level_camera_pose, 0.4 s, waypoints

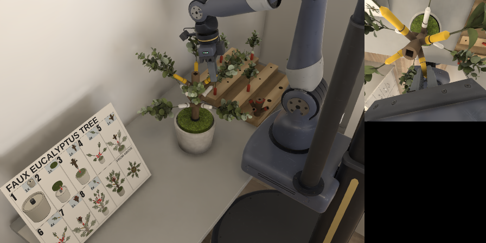R 97 857 1062, 17 96 -24, 24 19 95, 11. Base. Camera 1173, 0 71 71, 100 1 0
R524714516517596476524519595011 B500500500

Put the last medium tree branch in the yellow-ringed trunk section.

R524714516517596476524519595000
